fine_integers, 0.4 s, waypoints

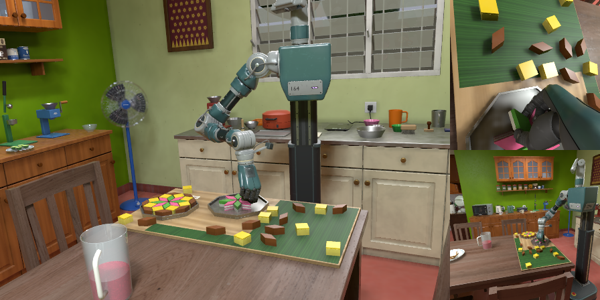R 335 -179 802, -38 -26 -89, 74 49 -46, 11, tips 15 28 124, 15 64 126, 6 43 71, -10 40 64, -21 39 58. Base. Camera 1658 109 1302, -94 -27 -22, -26 96 -6
33534,-17913,80178,-13436,-25177,6199,1083,1494,2783,12440,1512,6408,12574,641,4324,7103,-964,3997,6383,-2124,3946,5757,0,0,0

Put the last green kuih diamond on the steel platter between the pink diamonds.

33488,-18005,79657,-13447,-25190,6195,721,1496,3027,12331,1541,6201,12464,628,4316,7170,-969,4007,6372,-2104,3945,5747,-4,15,1
